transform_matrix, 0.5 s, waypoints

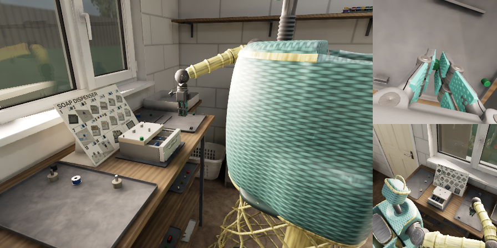R 662 -312 956, 0 0 -100, 27 -96 0, 11. Base. Camera -110 729 1397, 54 -76 -37, -81 -58 -1
matrix: 0.962 0.274 -0.001 0.662 0.274 -0.962 0.000 -0.312 -0.001 -0.001 -1.000 0.956; gripper: 0.011
base: 0.000 0.000 0.000

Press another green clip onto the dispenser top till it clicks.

matrix: 0.962 0.274 -0.004 0.612 0.274 -0.962 -0.001 -0.134 -0.004 0.000 -1.000 1.026; gripper: 0.000
